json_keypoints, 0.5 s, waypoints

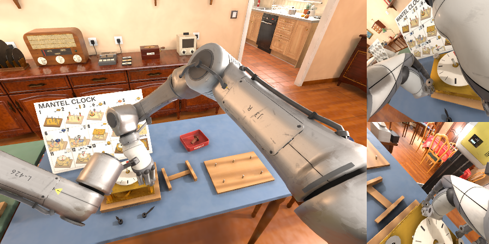R 532 -14 100, -4 -1 -100, -96 -27 4, 10, tips 15 32 134, 16 69 136, 7 47 80, -10 43 71. L 539 130 99, 3 2 -100, -85 -53 -4, 10, tips 15 -31 134, 17 -69 135, 7 -47 80, -11 -43 71. Base. Camera 140 -24 638, 76 -23 -61, -28 -96 0
{"right": {"points": [536.8, -12.5, 219.8, 546.7, -10.2, 99.3, 517.9, -18.3, 100.5], "thumb": [15.5, 31.9, 134.3], "index": [16.4, 69.4, 136.0], "middle": [7.1, 46.6, 79.7], "ring": [-10.5, 43.3, 71.0]}, "left": {"points": [535.6, 127.0, 219.2, 526.0, 121.7, 98.8, 551.7, 137.8, 99.8], "thumb": [15.4, -31.3, 134.1], "index": [16.6, -69.1, 135.4], "middle": [7.1, -46.6, 79.6], "ring": [-10.7, -43.2, 71.2]}, "base": [0.0, 0.0, 0.000]}

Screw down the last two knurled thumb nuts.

{"right": {"points": [537.0, -15.4, 219.6, 542.3, -16.4, 99.4, 522.5, -13.3, 100.1], "thumb": [16.6, 48.5, 128.9], "index": [19.4, 51.7, 130.0], "middle": [7.1, 46.7, 75.8], "ring": [-10.5, 43.3, 68.0]}, "left": {"points": [536.0, 127.8, 218.4, 529.9, 127.6, 98.2, 549.7, 130.2, 98.8], "thumb": [16.5, -48.2, 129.3], "index": [18.7, -51.1, 129.5], "middle": [7.1, -46.6, 76.6], "ring": [-10.7, -43.2, 68.2]}, "base": [0.1, 0.1, 0.000]}
